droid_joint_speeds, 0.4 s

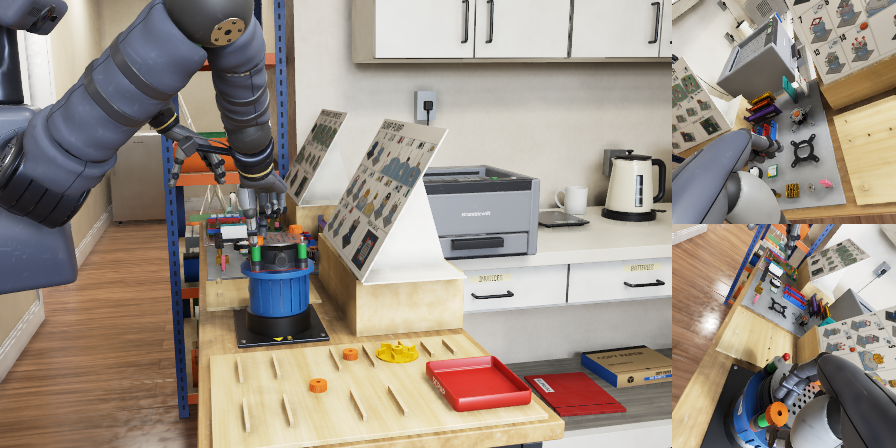R joints 146 41 -146 131 103 -20 18, 423 -104 194, 2 3 -100, 58 81 4, 30, tips 15 25 124, 23 70 125, 7 69 126, -10 40 66, -21 39 59. L joints 66 71 -41 126 70 -91 47, 471 305 240, 0 0 -100, -100 0 0, 96, tips 15 12 123, 21 -106 124, 4 -106 125, -13 -107 122, -28 -104 102. Torso joints 635. Base. Camera -62 -1149 446, 52 83 -20, 85 -53 -1

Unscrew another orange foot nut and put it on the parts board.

[-0.12, 0.03, 0.31, 0.21, -1.25, -0.61, 1.92, 0.69, 0.000, 0.000, 0.000, 0.000, 0.000, 0.000, 0.000, 0.000, 0.000, 0.000, 0.000, 0.000, 0.000, 0.000, 0.000, 0.00, 0.01, 0.00, 0.00, 0.00, 0.01, 0.00, 0.00, 0.000, 0.000, 0.000, 0.000, 0.000, 0.000, 0.000, 0.000, 0.000, 0.000, 0.000, 0.000, 0.000, 0.000, 0.000, -0.001, 0.000, 0.000, 0.000]
